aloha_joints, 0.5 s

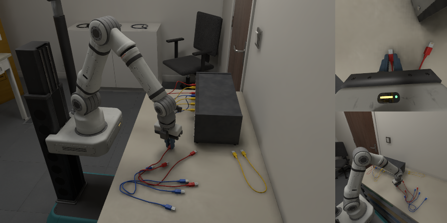R joints 23 22 117 15 42 -103, 493 -143 19, 6 16 -99, 93 -36 0, 12. Torso joints 370. Base. Camera 629 -1067 745, -13 85 -51, 99 15 -1
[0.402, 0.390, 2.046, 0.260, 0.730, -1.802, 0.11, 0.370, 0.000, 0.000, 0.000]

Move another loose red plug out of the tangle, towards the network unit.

[0.402, 0.395, 2.045, 0.262, 0.723, -1.802, 0.00, 0.370, 0.000, 0.000, 0.000]
